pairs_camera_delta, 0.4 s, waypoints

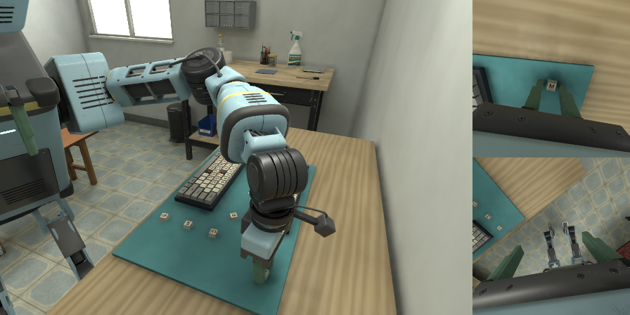R -342 3 341, -2 87 49, -71 34 -62, 110. L 51 205 482, -3 87 49, -49 41 -77, 30. Base. Camera 441, 2 -87 -50

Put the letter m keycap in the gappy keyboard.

R: position x=+0 y=+0 z=+0 | L: position x=+0 y=+3 z=+2 rotation rx=-0.1 ry=+0.4 rz=+0.1 | base forward=+0 left=+0 turn_left=+0.0
